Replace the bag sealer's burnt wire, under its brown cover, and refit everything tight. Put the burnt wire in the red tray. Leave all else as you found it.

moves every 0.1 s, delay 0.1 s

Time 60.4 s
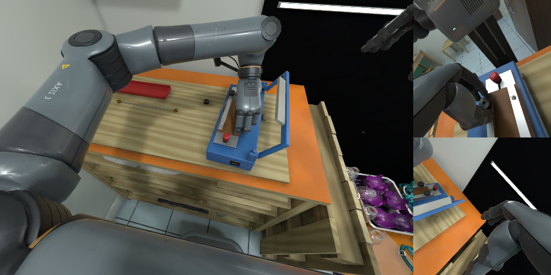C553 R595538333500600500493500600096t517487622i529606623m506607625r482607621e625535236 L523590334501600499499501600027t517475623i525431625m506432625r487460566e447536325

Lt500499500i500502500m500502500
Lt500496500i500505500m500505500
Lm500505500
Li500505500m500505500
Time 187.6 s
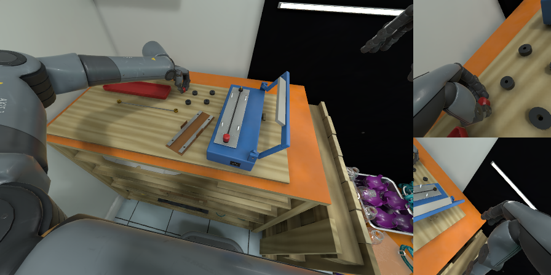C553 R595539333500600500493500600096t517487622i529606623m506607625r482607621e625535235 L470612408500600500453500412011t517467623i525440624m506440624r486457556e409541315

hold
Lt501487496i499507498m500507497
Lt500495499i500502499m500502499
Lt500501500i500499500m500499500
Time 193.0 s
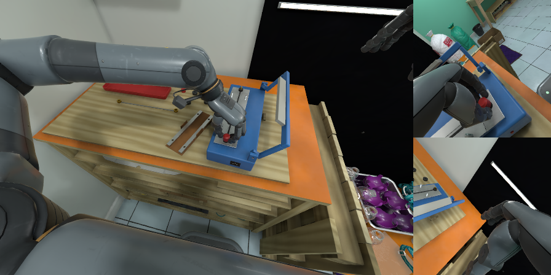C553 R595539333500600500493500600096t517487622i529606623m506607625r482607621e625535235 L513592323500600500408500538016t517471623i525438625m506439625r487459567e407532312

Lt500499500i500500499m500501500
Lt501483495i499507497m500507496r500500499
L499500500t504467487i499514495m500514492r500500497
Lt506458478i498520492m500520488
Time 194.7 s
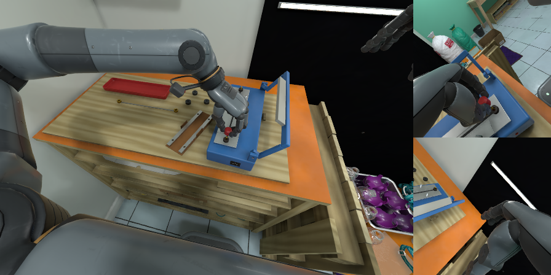C553 R595539333500600500493500600096t517487622i529606623m506607625r482607621e625535235 L513584322500600500408500539010t518466622i525438625m506441625r486458556e407530311

L470501510500491499500t502476490i499516494m500514493e475496479
L455506515500486500500t502478491m500513493e466494468
L445512519500483500500t501479493i499515495m500512494e463495460
L442516520500482500500t501480493i499514495
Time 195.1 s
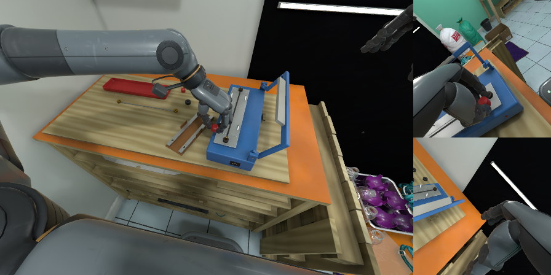C553 R595539333500600500493500600096t517487622i529606623m506607625r482607621e625535235 L497586328500600500402500522011t518467623i525438625m506442624r486457556e392528297

L443518520500482500500t501480493i499513495m500511495
L443520520500482501500i499512496m500510495
L444522519500483501500t502480493
L445525519500483500500i499511496
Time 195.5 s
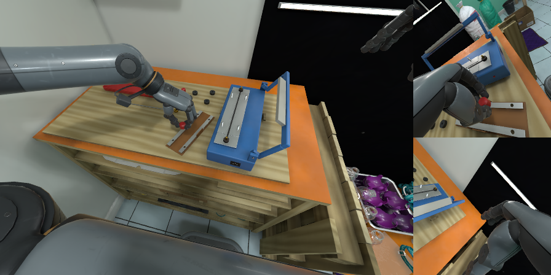C553 R595539333500600500493500600096t517487622i529606623m506607625r482607621e625535235 L472594337501600500400501495011t517468623i525439624m506442624r486457556e382526280

L452528516500484500500
L462529513500487501500t501481494m500509496
L475527509500491501500
L490521503
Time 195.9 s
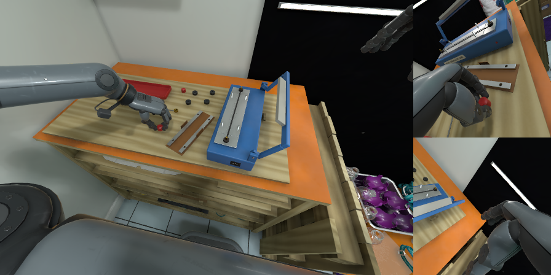C553 R595539333500600500493500600096t517487622i529606623m506607625r482607621e625535235 L454605343501600500403501474011t517468623i525439624m506442624r486457556e380526274

L499514500
hold
L500501500
L500500500500499500500
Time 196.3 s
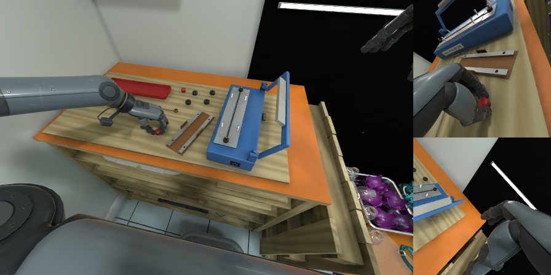C553 R595539333500600500493500600096t517487622i529606623m506607625r482607621e625535235 L451611344501600499404500471011t517468623i525439624m506442624r486457556e379528274

hold
hold
Lt501490497i500505498m500505498
Lt501500500i500501500m500501500
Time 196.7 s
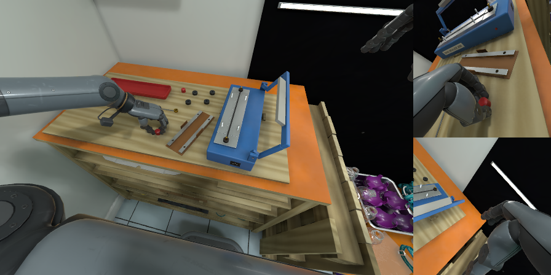C553 R595539333500600500493500600096t517487622i529606623m506607625r482607621e625535235 L451611344501600499405500470011t517468623i525439624m506442624r486457556e379528274

Lt500501500i500499500m500499500
Lt500501500i500499500m500498500
Lt500502500i500498500
Lt500502500i500497500m500498500
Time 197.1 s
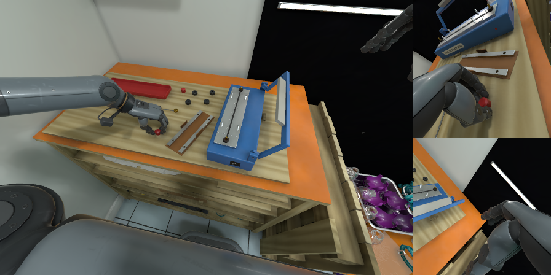C553 R595539333500600500493500600096t517487622i529606623m506607625r482607621e625535235 L452611344501600499405500470015t517470624i525437624m506440625r486457556e379528274

Lt500508500i501492500m500490499r500502504
Lt500509500i501494500r500503506
Lt500508500m500493500r500502507
Lt500504500r500501506
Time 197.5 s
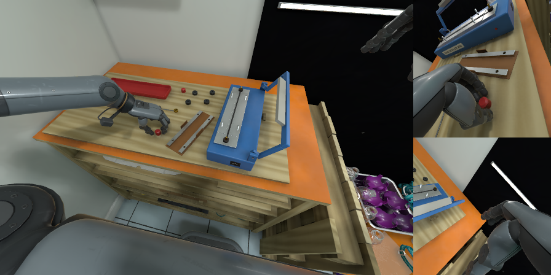C553 R595539333500600500493500600096t517487622i529606623m506607625r482607621e625535235 L452611344501600499404500470031t517478624i526430625m506431624r487459561e379528274

L500495500t500499500
L500487500
L500481500t500497500r500500501
L500479500r500500501
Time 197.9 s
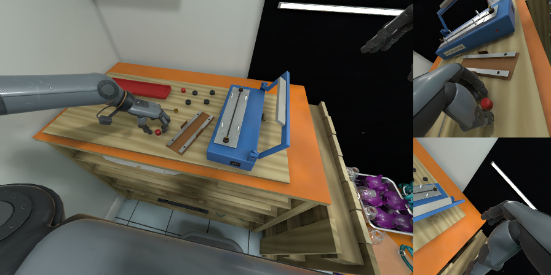C553 R595539333500600500493500600096t517487622i529606623m506607625r482607621e625535235 L451608344501600499405500470032t517478623i526430625m506429625r487460566e379526273

L500483500
hold
L500499500
hold
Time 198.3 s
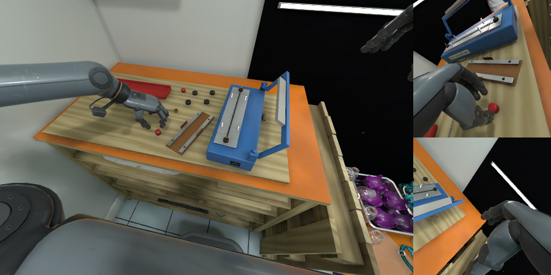C553 R595539333500600500493500600096t517487622i529606623m506607625r482607621e625535235 L451602344501600499405500470031t517477623i526430625m506429625r487460567e379525271

hold
Lt500501501i500498501m500501500
Lt500508501i501490502m500508496
Lt499521502i502477502m500519479
Lt500530499i503472499m500525461
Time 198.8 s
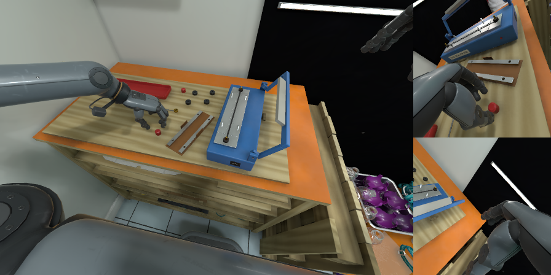C553 R595539333500600500493500600096t517487622i529606623m506607625r482607621e625535235 L451602344501600499404500470040t517486625i527418627m506440617r487460567e379525271

Lt500527497i502476497m500516460
Lm500505476
Lm500502491
Lt500503499m500501495
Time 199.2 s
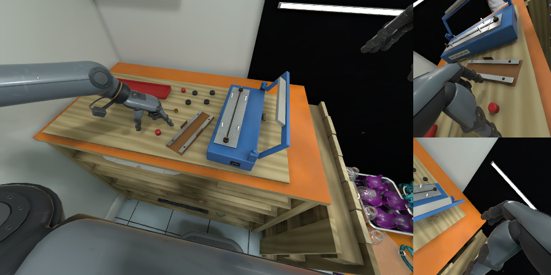C553 R595539333500600500493500600096t517487622i529606623m506607625r482607621e625535235 L452602344501600499404500470070t517511622i529395624m506456579r487460567e379525271

hold
hold
hold
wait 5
L509496505500498500500t500491502i499507501
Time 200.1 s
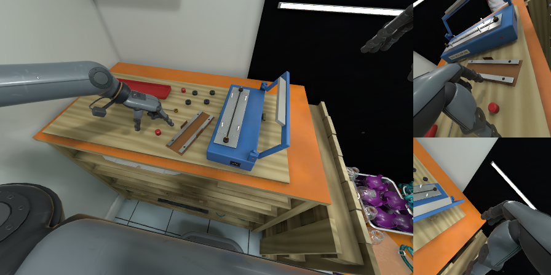C553 R595539333500600500493500600096t517487622i529606623m506607625r482607621e625535235 L452602344501600499404500470071t517513622i529395624m506457575r487460567e379525271

L519492510500495500500t500486502i499512501
L531488517500492500500t500484498i498515499
L541485522500489500500t500488494i499512494e510506530
L546484525501487500500t500489488i499512487
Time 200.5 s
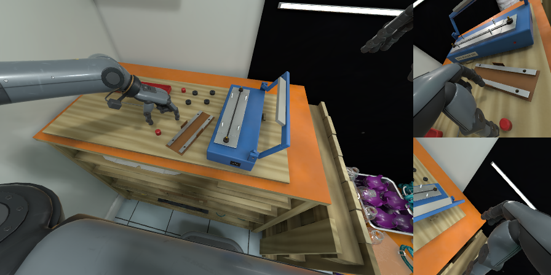C553 R595539333500600500493500600096t517487622i529606623m506607625r482607621e625535235 L464598351500600499409500460044t517495621i527412623m506457575r487460567e382528281

L549483527501486500500t500488486i499511486
L550484526500486500500t500489490i499511491
L550484527501486500500t500490495i499511496
L550485527501486500500t500495499i500502499
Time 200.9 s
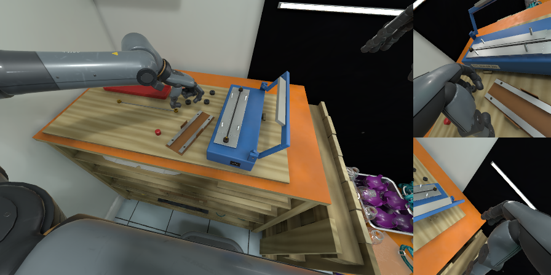C553 R595539333500600500493500600096t517487622i529606623m506607625r482607621e625535235 L486590363500600499419499441023t517481608i526427609m506457575r487460567e392531299

L550486527501486500500t501496499i500503499m500500499r500500499e537504537
L550488527501486499500t501501500i500502500m500499500r500500501e543501535
L550489527501486499500t500498500i499504500r500500501
L551492527501486500500t500498500m500500501
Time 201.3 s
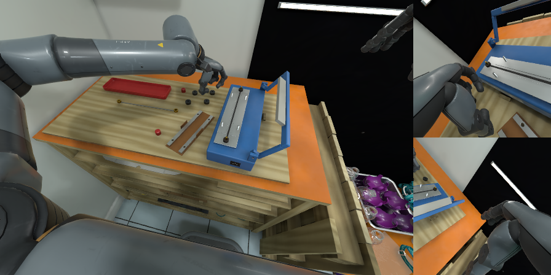C553 R595539333500600500493500600096t517487622i529606623m506607625r482607621e625535235 L508585375501600499433500426019t518479608i526431609m506456575r487460567e411533314

L550495527501487500500t500498499i500502499m500501500r500500499
L548502526500487500500t500494498i499507497m500500497r500500497
L542508523500488500500t500501500i500501500m500500499r500500499
L529514516501491500500t500496500i500503500m500500499r500500499e536505507
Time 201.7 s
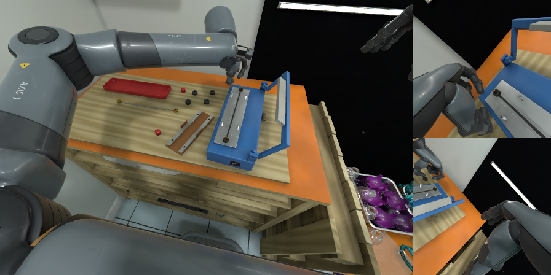C553 R595539333500600500493500600096t517487622i529606623m506607625r482607621e625535235 L529585386501600498449499414012t517474606i526436607m506456573r487460565e434536323

L514516508502495500500t500501501i500496502m500500502r500500501
L504512503r500500501
L499505501500499500500
hold
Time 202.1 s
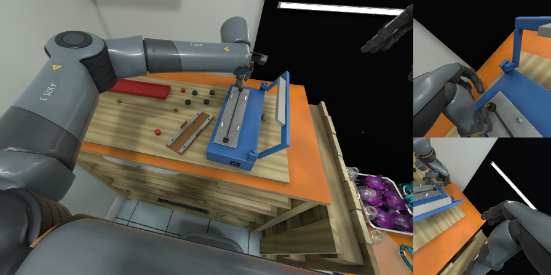C553 R595538333500600500493500600096t517487622i529606623m506607625r482607621e625535235 L533590388500600499453500412014t517475607i526432609m506456575r487460566e440537324

hold
L500506500
L500513500
L500515500
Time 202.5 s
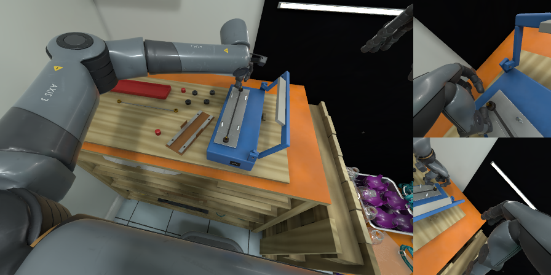C553 R595539333500600500493500600096t517487622i529606623m506607625r482607621e625535236 L533592388500600499453499412015t517475607i526432609m506456575r487460566e440538324

L500514500
L500513499
L500511499
L500507500
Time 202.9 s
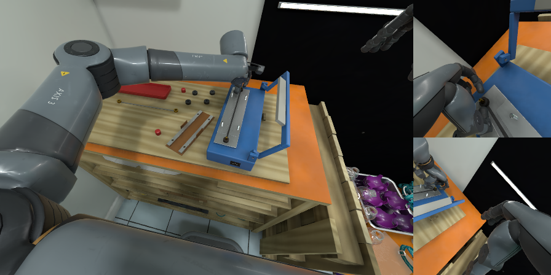C553 R595539333500600500493500600096t517487622i529606623m506607625r482607621e625535235 L533598388500600499453499412015t517475607i526432609m506456575r487460566e440541325

hold
hold
Lt500498501i500503500
Lt500496501i500505500
Li500505500
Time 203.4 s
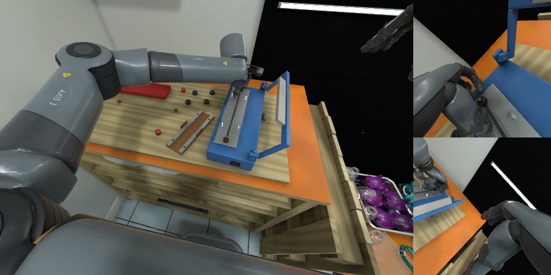C553 R595538333500600500493500600096t517487622i529606623m506607625r482607621e625535236 L533599388500600499453500412014t518475607i526432609m506456575r487460566e440542325

Lt500497500i500505500
Li500505500
Li500505500
Lt500498501i500500499
